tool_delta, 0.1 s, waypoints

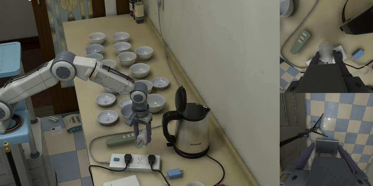R -637 1022 908, 0 100 0, -97 0 -24, 80. L -28 1094 1254, 3 100 6, 89 0 -46, 44. Camera 1199, -2 57 82, 100 4 0

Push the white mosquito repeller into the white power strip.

R500500500 L449510501503500459490
